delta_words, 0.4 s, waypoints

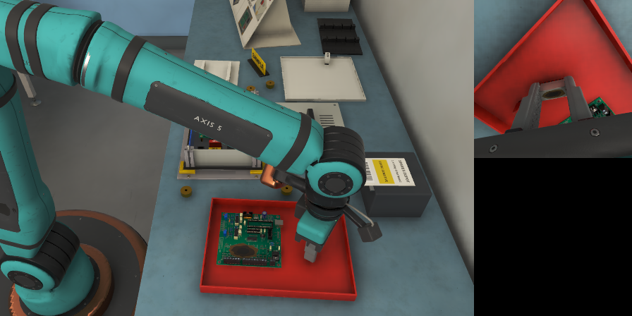R 144 647 417, 0 100 0, -54 0 -84, 30. Camera 671, 0 70 71, 100 0 0

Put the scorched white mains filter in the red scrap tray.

R down 2 near 1 tipaway 0 open 14
